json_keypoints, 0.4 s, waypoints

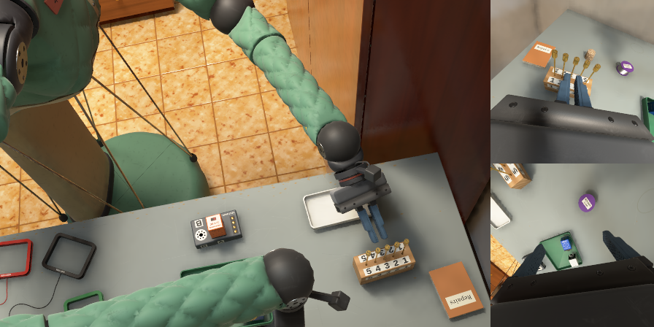R 600 -655 210, 0 0 -100, 0 -100 0, 110. L 779 -482 110, 33 -80 -50, -93 -38 -1, 10. Camera 646 -915 1288, -11 46 -88, 99 -1 -12
{"right": {"points": [600.0, -655.7, 330.3, 599.8, -590.4, 210.5, 599.9, -720.4, 210.2]}, "left": {"points": [739.9, -385.9, 170.5, 765.6, -487.5, 110.3, 793.1, -476.3, 110.5]}}

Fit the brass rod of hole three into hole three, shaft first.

{"right": {"points": [599.6, -655.6, 330.6, 599.3, -590.2, 210.8, 599.5, -720.2, 210.4]}, "left": {"points": [724.4, -348.1, 193.2, 749.8, -449.8, 132.9, 777.5, -438.7, 133.1]}}
